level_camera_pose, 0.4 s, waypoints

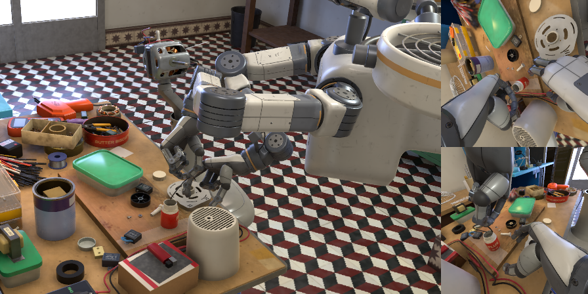R 17 758 1173, -44 71 -55, -81 -4 59, 59, tips 15 10 124, 24 83 125, 6 83 125, -10 40 66, -21 39 59. L -10 685 1129, 31 72 -62, 83 -52 -19, 0, tips 18 -40 107, 20 -51 108, 6 -45 63, -10 -43 56, -22 -42 51. Camera 826, 4 47 88, 100 -9 0
R504689543456571445419496559059t500500500i500500500m500500500r500500500l500500500 L497671532531572438583448481000t500500500i500500500m500500500r500500500l500500500

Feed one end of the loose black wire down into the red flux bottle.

L498673532t501495497i501505497m500500501l501501501
